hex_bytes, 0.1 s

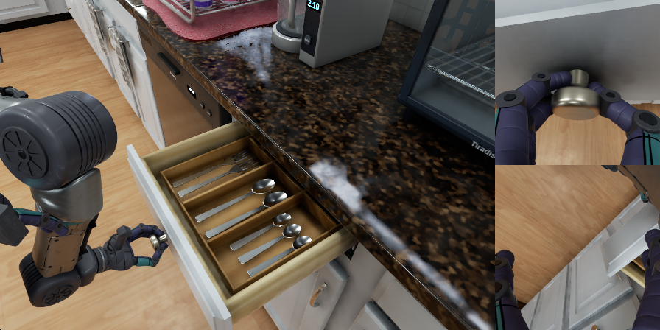R -203 274 139, 0 100 0, 22 0 98, 83, tips 0 -50 96, 8 49 97, -8 49 97. L -151 496 308, 67 44 59, 53 26 -80, 8, tips 0 11 95, 8 -9 94, -8 -7 96. Camera 527, 0 71 71, 100 0 0

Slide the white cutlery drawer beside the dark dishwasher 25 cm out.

800800800800800800000800800800800800800800800800800800800800800800FFF80086182D8007B88218007BC820
